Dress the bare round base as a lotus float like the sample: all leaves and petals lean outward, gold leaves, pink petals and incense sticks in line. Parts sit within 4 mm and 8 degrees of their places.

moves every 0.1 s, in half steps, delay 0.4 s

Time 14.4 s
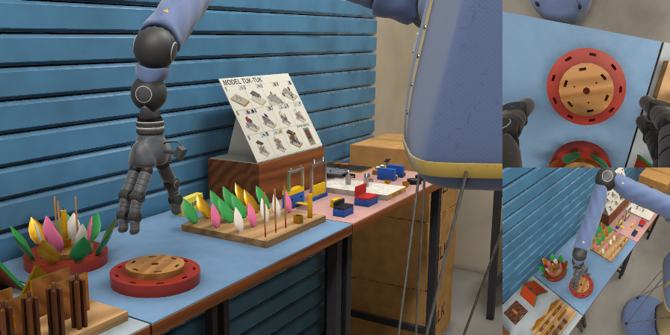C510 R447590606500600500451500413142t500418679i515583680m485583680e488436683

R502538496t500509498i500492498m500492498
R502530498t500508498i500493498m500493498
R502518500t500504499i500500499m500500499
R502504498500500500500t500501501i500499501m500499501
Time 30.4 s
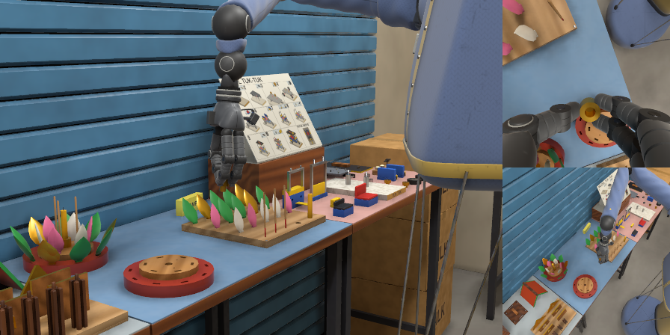C510 R482575640491599491546496411016t500482676i515521678m485519678e521451742

R445570423496490506500e451558437
R459560440496492506500e467564456
R476546464t500511496i500489496e484562484
R490530486498498504500e496546498
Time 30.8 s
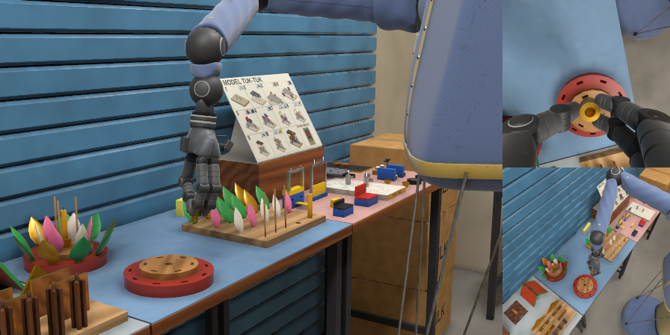C510 R467589620489599488555496417016t500482676i515521678m485519678e504461725

R498514496e500522502
hold
hold
R502498496
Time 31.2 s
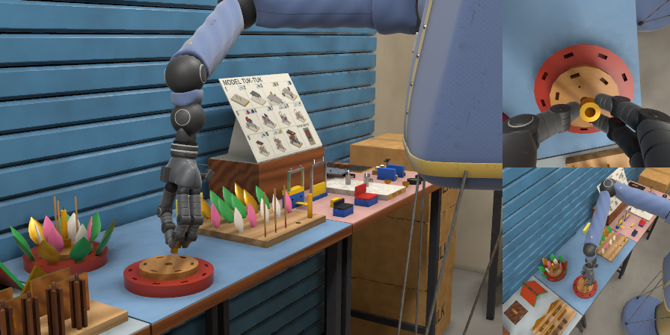C510 R457603608487598486560496420016t500482676i515521678m485519678e495475714

hold
R500500498
R494506498
R488512498500502500500
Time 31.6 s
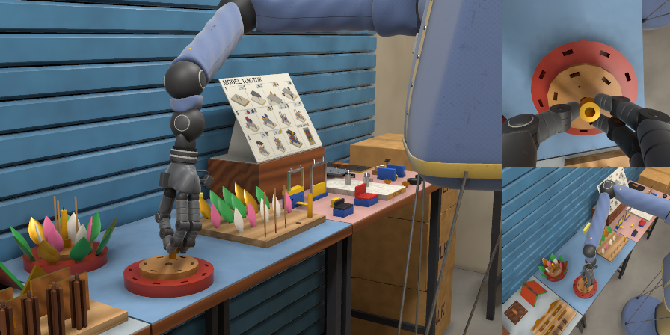C510 R457604607486598485560497420016t500482676i515520678m485519677e495475714

R490512498
R498508498
R504502500
R506500502502500500500
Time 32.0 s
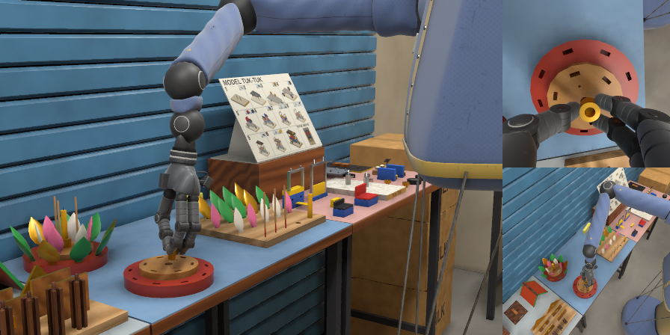C510 R456605607486598485560497420016t500482676i515520678m485519677e495476714

R502500498508500492500
R496502492514500484500
R490504488518500478500
R492504488518500478500
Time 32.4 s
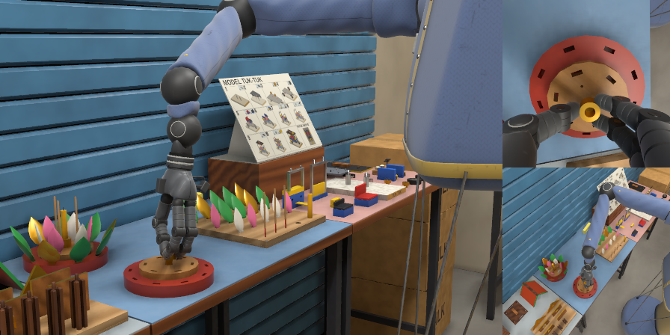C510 R455607607486598485560496420016t500482676i515520678m485519677e495477714

R496500492512500486500
hold
hold
hold
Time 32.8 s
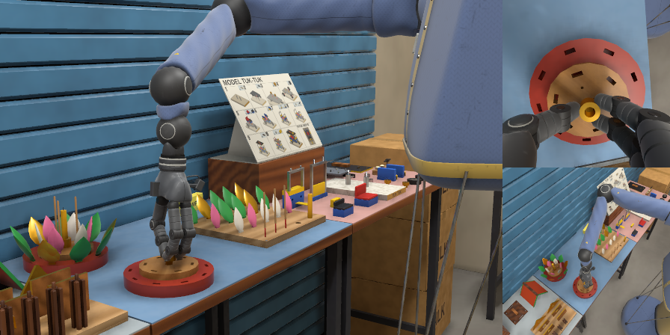C510 R454608607496600493559497420016t500482676i515520678m485519677e490476704

hold
R500500496
R500504496t500508497i500492497m500494498
R502506498t500503499i500497499m500498499
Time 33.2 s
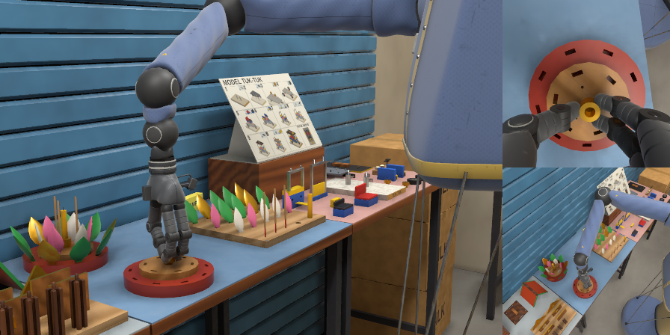C510 R454609607502600498559497419016t500482676i515520678m485519677e487475699

R502504498t500499500i500501500m500501500
Rt500498500i500502500m500502500
R502498498t500497500i500503500m500503500
Rt500496500i500504500m500504500
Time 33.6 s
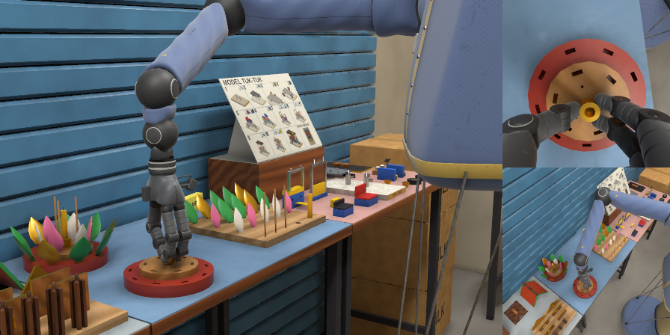C510 R454609606502600498559497420016t500481676i515520677m485519677e487476698

Rt500490500i500510500m500511500
Rt500488500i500507500m500509500
Rt500489500m500506500
Rt500492500
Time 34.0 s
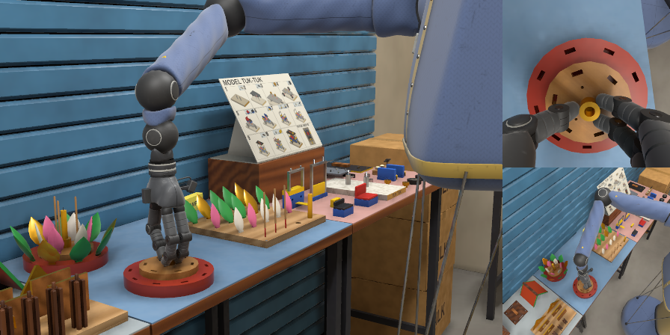C510 R454610606502600498559497419021t500479676i515523678m485521678e487476698

R502496498t500495500
R502488498
R502478498t500501500
R502462498t500504500
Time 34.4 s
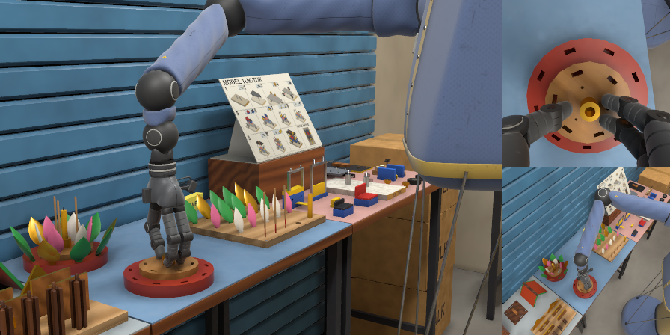C510 R454610606502600498559497419040t500468676i515530678m485530678e487476698

R502452502500502500500t500503500i500496500m500497500e504466506
R502448520500514498500t500510500m500496500e512468524
R507452544500528498500t500510500i500496500
R509470580500548496500t500504500i500496500m500496500
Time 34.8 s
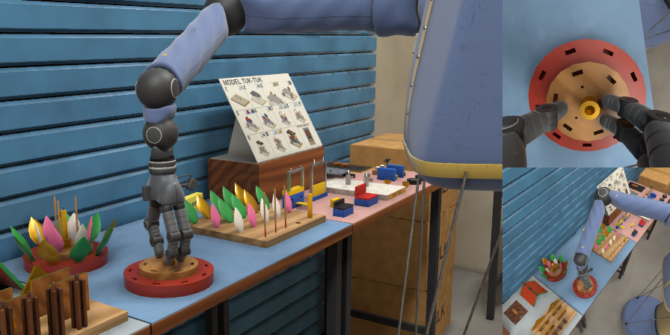C510 R454608606502600498559497419045t500463676i515531678m485530678e487475698

R513486610502566496500t500504500i500496500m500496500
R516496628502578494500i500496500m500496500e563514603
R516494630502580494500t500501500i500499500m500501500e569510601
R516494630504580494500t500506498i500496499m500497499e573510599
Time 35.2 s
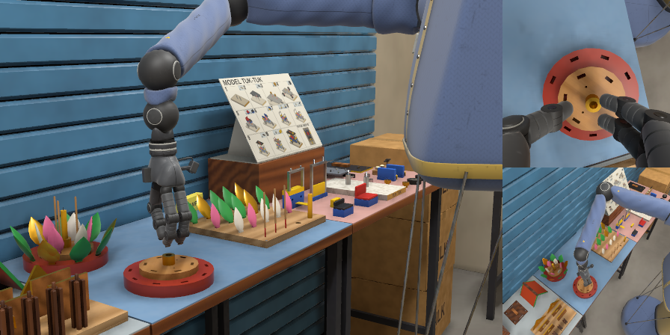C510 R454598611502600497550497414033t500472676i515527678m485527678e490469704

R516494630504582494500t500501500i500499500m500499500e577512593
R516492632504582494500t500505499i500496499m500495499e581508589
R516490634504582494500t500508497i500494498m500493498e585508585
R516490632504580494500t500500501i500500501m500501500e579484571
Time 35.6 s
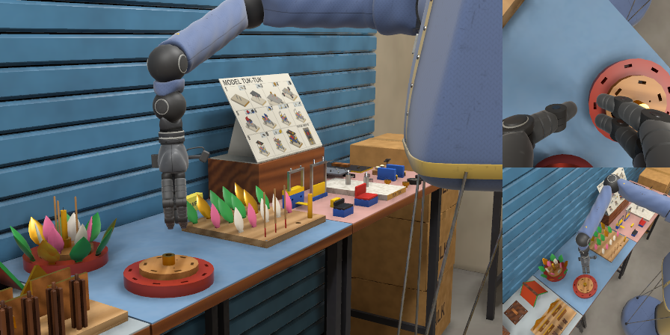C510 R458596641504600496492496400026t500476676i515523678m485524678e508471731

R516492632506580492500t500496502m500502502e573480561
R514490630506580492500i500504502e573486557
R516496630506582492500m500501501e575506555
R516496632506582494500i500501500e573514547
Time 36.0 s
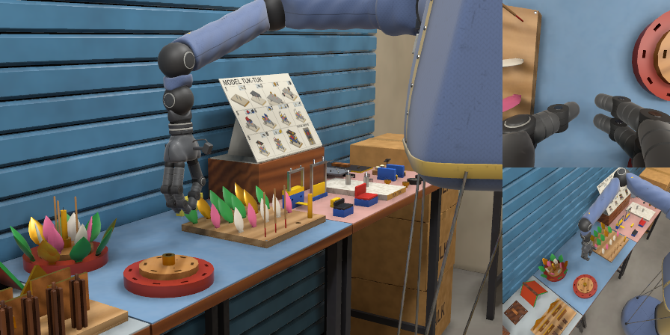C510 R461595666506600495442499419017t500481675i515520677m485520677e522472746

R518502632508580492500t500499500e569514545
R516504632508580492500e560514537
R514506628508578492500e552516529
R513508616508570494500e544514523
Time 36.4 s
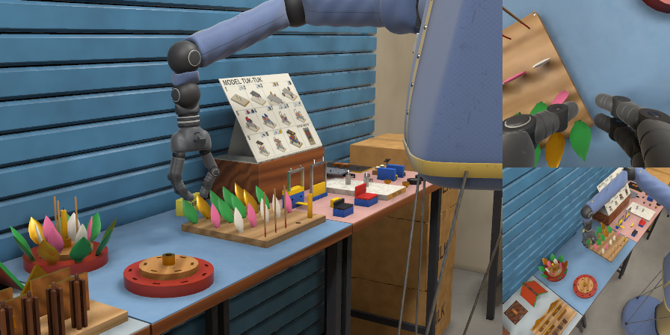C510 R464594694508599494406505466022t500477677i515522678m485522678e538469759

R513508596508560494500
R507510568506542496500
R506524538504524498500
R502514516504512500500
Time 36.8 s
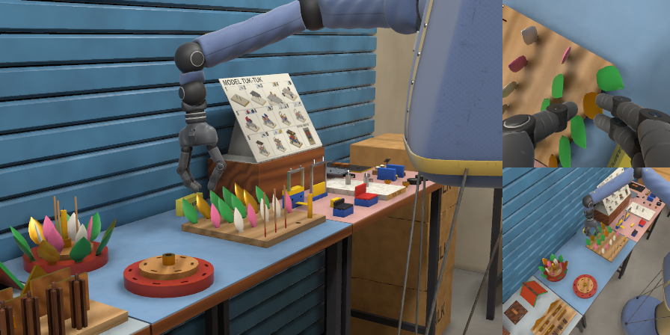C510 R468596726510599492406512532023t500477677i515522678m485522678e555473768

hold
hold
hold
hold
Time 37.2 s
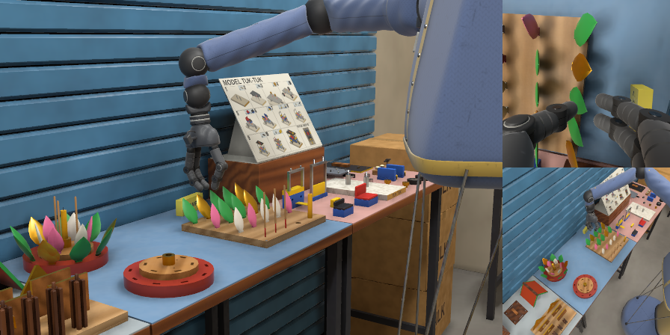C510 R469600739511599492418514556023t500477677i515522678m485522678e558474770

hold
R502496496
hold
hold
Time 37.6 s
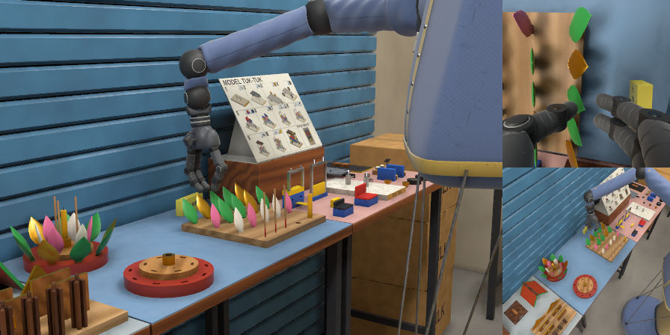C510 R469600740511599493419513557023t500477677i515522678m485522678e558475770

hold
R506502496498500496500t500501500i500499500m500499500
R510512494494500494500t500505499i500496499m500497499
R514524492492500490500t500503500i500496500m500497500
R518532492490500486500t500503499i500497499m500497499
R518534488488500484500t500507497i500494498m500494498e462520482
R518532488490500486500t500504500i500496500m500496500e460510482
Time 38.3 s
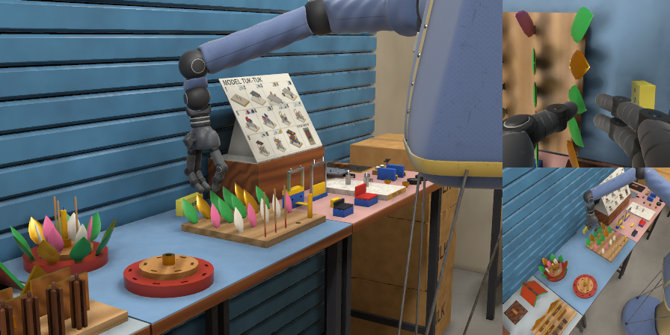C510 R470601739512599492419515557022t500477677i515522678m485521678e557475769

R514524490492500488500e464510482
R512514492494500492500t500501502i500498501m500498501e472510488
R508508494t500503501i500497501m500497501
Rt500504500i500496500m500496500
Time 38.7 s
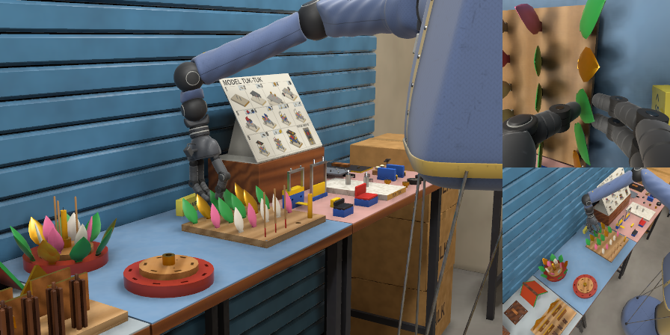C510 R474609737523596483422529555009t500484675i515515677m485516677e551479766

Rt500505500i500495500m500496500
R502496498t500499500i500499500m500495500
Rt500504498i500497499m500497499
Rt500509496i500493497m500494497
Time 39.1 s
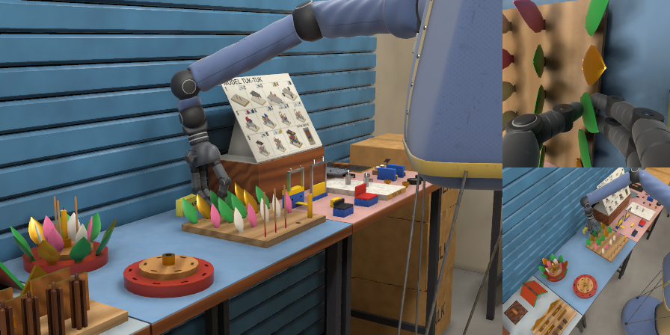C510 R475612736527594480423533554006t500486677i515514678m485514678e549479765

R502496498t500515493i500490495m500492495
R502488498t500514494m500492496
R502480498i500490496m500491496
R500472498
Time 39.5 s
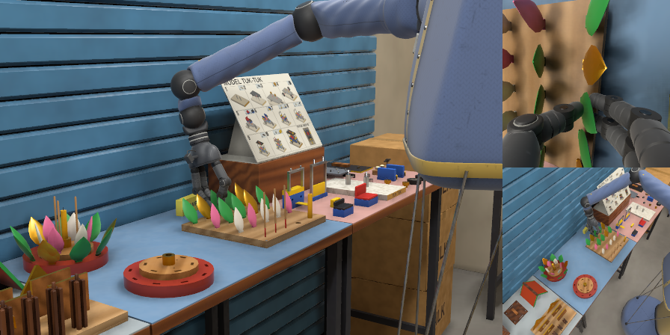C510 R475612736527594480423533554004t500486677i515512678m485511678e549479765

R500466494
R498452482500496500500e486458492
R492442462500492500500e478450488
R481442428500482502500e466464480
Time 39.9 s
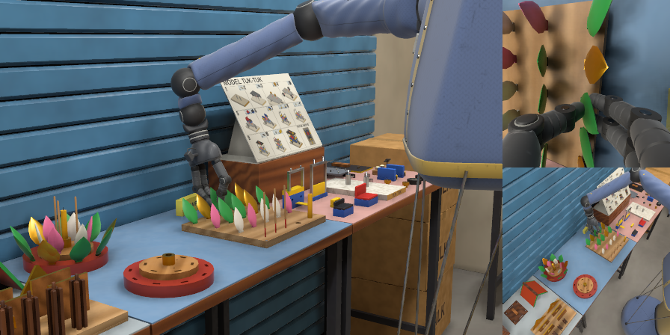C510 R475609736526594480423533554002t500488676i515511678m485511677e550478766

R477456398498474504500e454482471
R471456382498470504500e437470459
R469458378496470504500e427456447
R468458376496470504500e427456443
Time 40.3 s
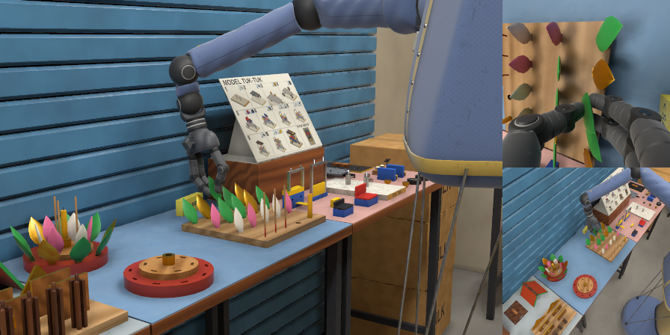C510 R474600731527595481420532551001t500488676i515511678m485511677e548471765

R471464378496468504500e429476443
R470472376496468504500e429488441
R468480374496468502500e421492429
R468490374496468502500e419496421
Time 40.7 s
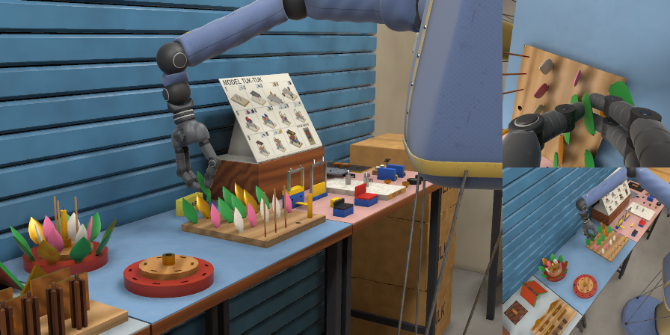C510 R466590703527595486409530529001t500488676i515511678m485511677e533461754

R466492372496468502500e423498421
R468496374496470502500e425500415
R468498374496470502500e427500409
R468500372496468502500e429502403
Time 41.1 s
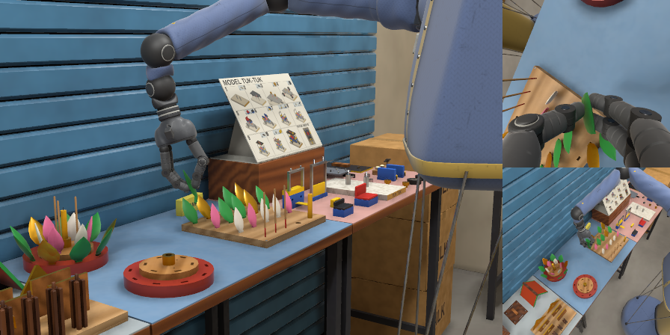C510 R460587680528596490405529509001t500488676i515511678m485511677e521458744

R468500372496468502500e431506397
R470506374498468502500e435510393
R470514376498468502500e439514387
R470522376496468502500e443520381
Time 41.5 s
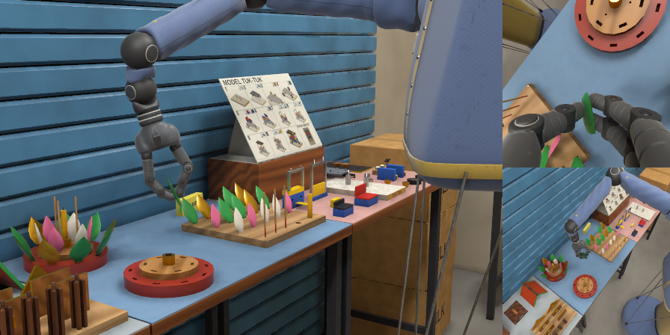C510 R452586654528596495405527485001t500488676i515511678m485511677e505457725

R469528378496470502500e449522379
R469532380496470500500e452528369
R471534382496470500500e460528368
R475532390498472502500
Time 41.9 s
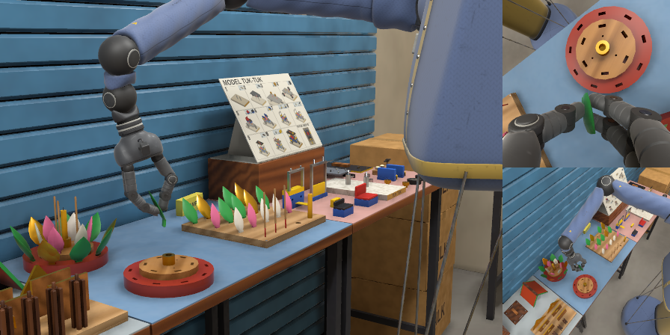C510 R445589628529596500411526463001t500488676i515511678m485511677e490458702

R479528408498476502500
R487528438498484500500
R494528468498492502500
R498516488
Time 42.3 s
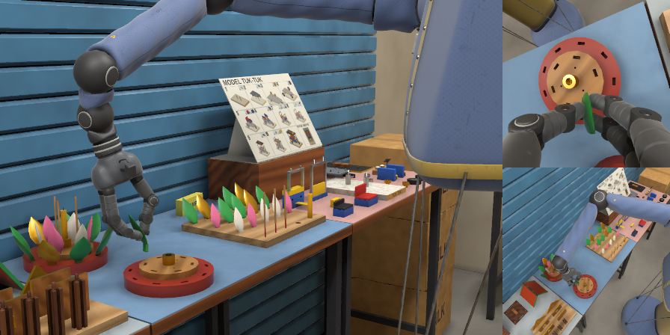C510 R437596603529596504422526443001t500488676i515511678m485511677e480463674

hold
R502498498500500500500
hold
hold
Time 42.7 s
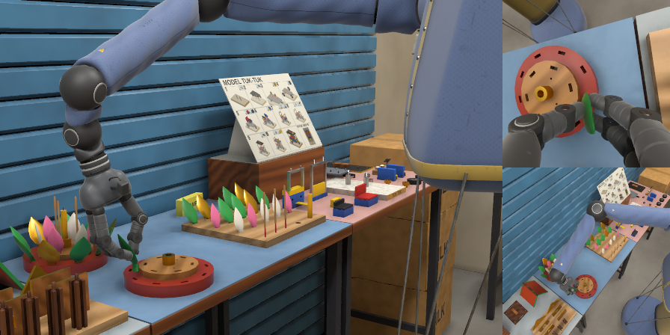C510 R434603591528596506428525435001t500488676i515511678m485511677e476468657

hold
hold
R504498500
hold
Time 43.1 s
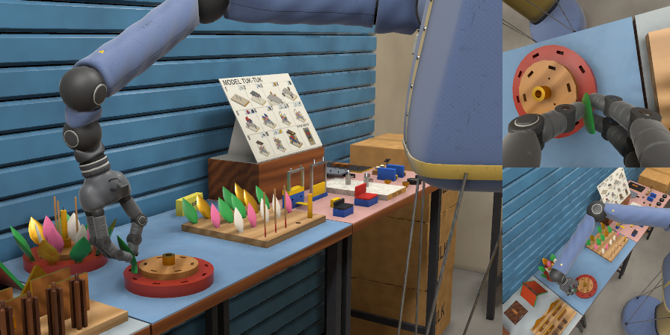C510 R434603591529596506428525435001t500488676i515511678m485511677e476468657

R502498500
hold
hold
hold
R502506498500502502500
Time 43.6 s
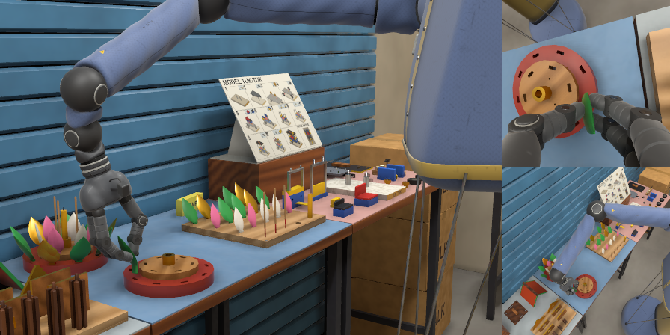C510 R434603591528596506428525435001t500488676i515511678m485511677e476468657

R502514498498504502500
R502514498
R500508500
R502502502
R502500504502500502500
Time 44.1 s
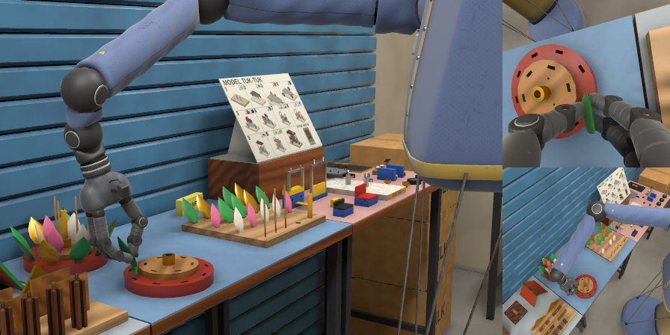C510 R434604591528596505428525435001t500488676i515511678m485511677e476469658

R502502498510500500500e495496456
R502504488522500498500e493504408
R500508478528500498500e495512380
R502512478526500498500e499510384
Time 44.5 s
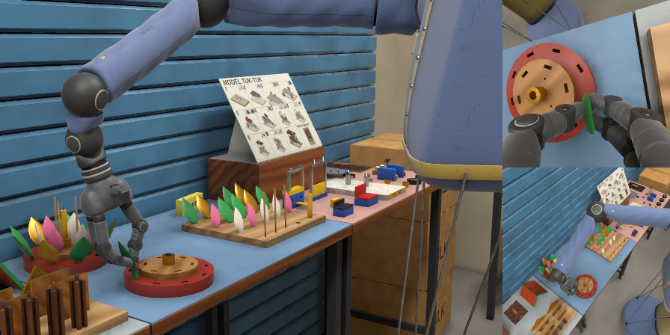C510 R434606592528596505427524436001t500488676i515511678m485511677e476471659

R500502486518498500500
hold
hold
hold
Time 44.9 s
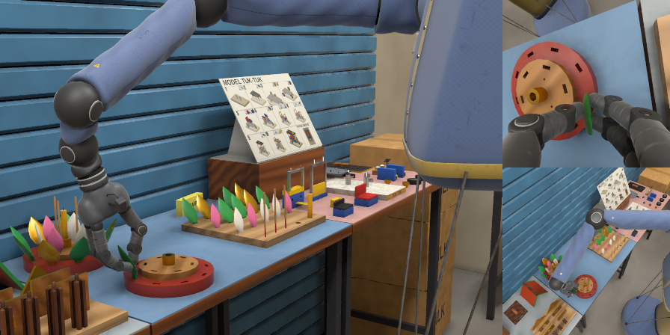C510 R434608590530594518427534440001t500488676i515511678m485511677e475471645

R502502498
R502506496t500510496i500492497m500494498
R502508496t500503499i500497499m500498499
R502504498t500499500i500501500m500501500
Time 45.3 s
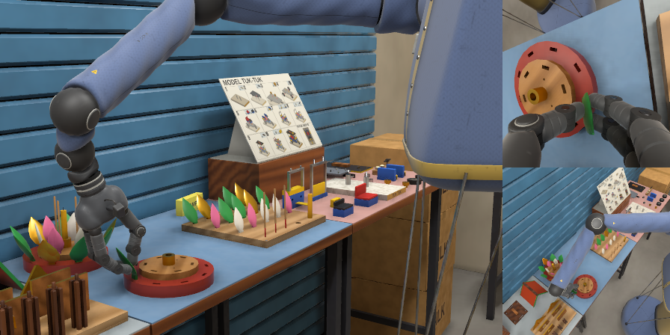C510 R434608589529593523428538442001t500488676i515511678m485511677e475470635

Rt500498500i500502500m500502500
Rt500497500i500503500m500503500
Rt500496500i500504500m500504500
Rt500491500i500508500m500508500
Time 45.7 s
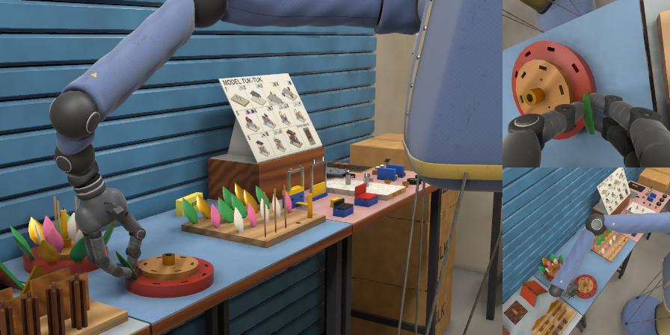C510 R434610589529593524428538442003t500487676i515512678m485512677e475472635

Rt500493500
Rt500495500i500506500
Ri500503500
R500490496496500504500
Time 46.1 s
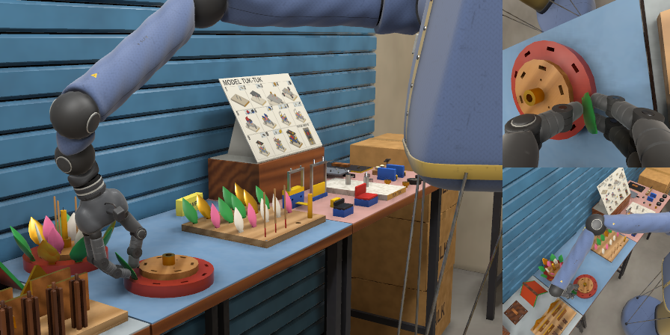C510 R434610589529593524428538442010t500483676i515515678m485515677e475472635

R496478492494500508500
R490466492490502510500
R488460488488502514500
R486452486486500516500
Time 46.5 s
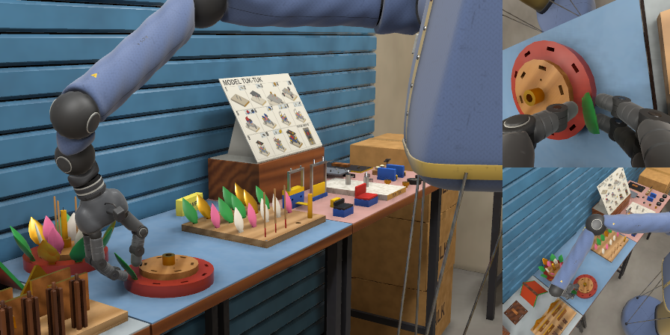C510 R434610589528593523428536441022t500477676i515522678m485521678e475471636

R486444488484498518500e507454564
R492446516486488510500
R503452552490478502500
R515472588490466496500
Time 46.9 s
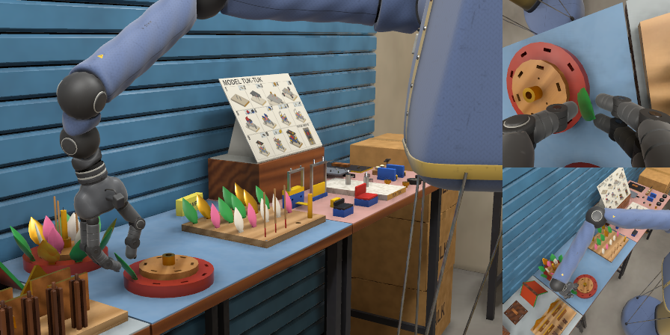C510 R431602586519597515424524439023t500477676i515522678m485521678e476464647

R523488614488458496500e523466610
R530496628488454496500e529466614
R530494628490454496500e533470608
R532496624490456496500e535476600
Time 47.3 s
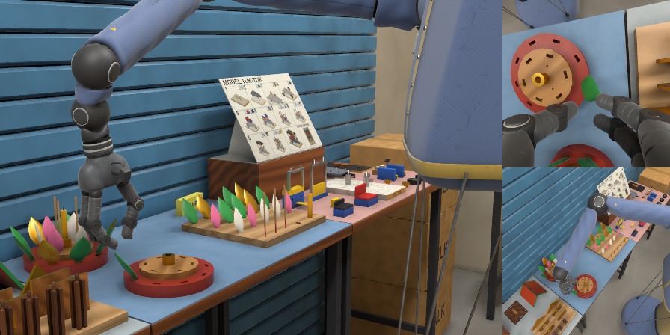C510 R431593596513599509434516427023t500477676i515522678m485521678e479454663

R530498624490456496500e539476596
R530498624490454496500e543478593
R529500622490454498500e545482589
R530500624490454498500e549480587
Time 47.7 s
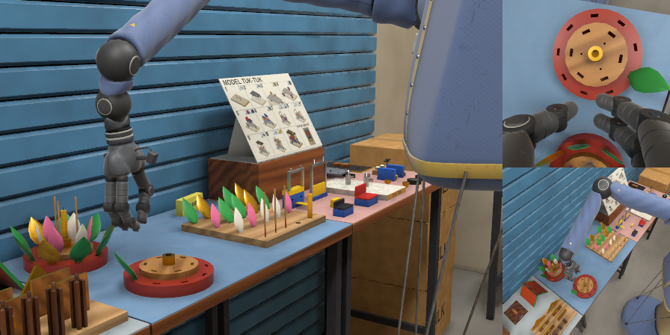C510 R436593620513599506459510409023t500477676i515522678m485521678e484448682

R528500624490456500500e551482583
R530502624490456500500e553484579
R528500624490454500500e553486573
R529500622490454500500e553486567
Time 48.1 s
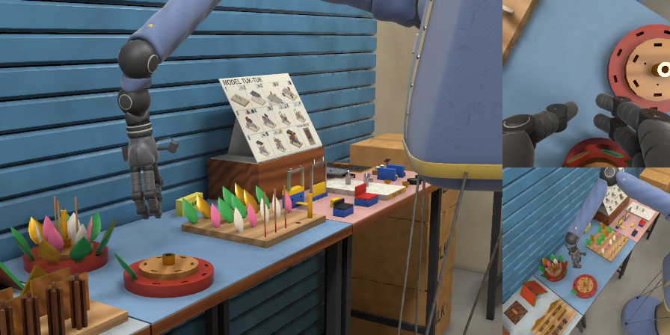C510 R443593650513599502496502400023t500477676i515522678m485521678e497440707

R527500618490456500500e555502573
R527504616490456502500e565542595
R527506618492456502500e577572611
R529506622492456502500e585582609
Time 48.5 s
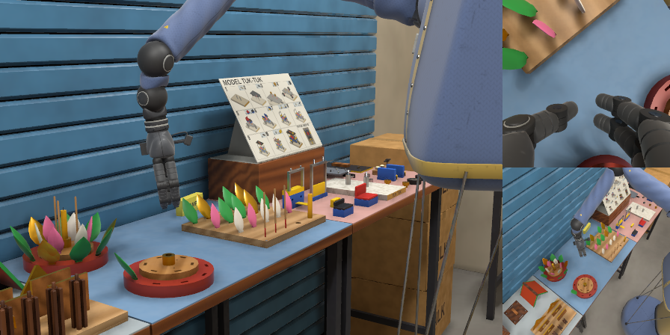C510 R448594673512599498525495403023t500477676i515522678m485521678e506437720

R527506622490456502500e585586597
R527506616492458502500e579584581
R525506604494460502500e571576565
R519512576494470502500e551562543
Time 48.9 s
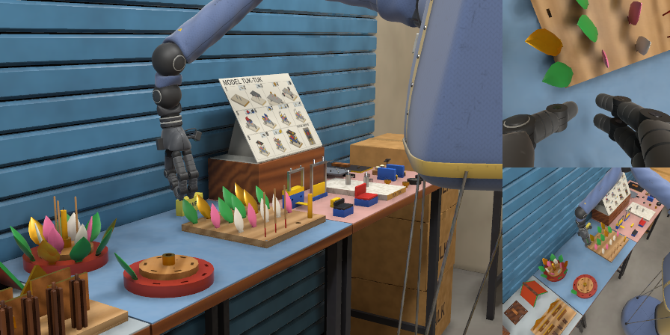C510 R455595702512599494558488420023t500477676i515522678m485521678e527447746

R513522546496482502500e522544520
R506516520500492502500e506522506
R502504504e496510498
Re496506498
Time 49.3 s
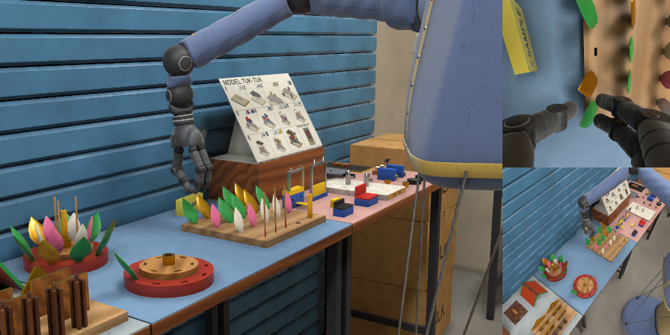C510 R460597723512599491577485438023t500477676i515522678m485521678e540459758

hold
hold
R502498498
hold
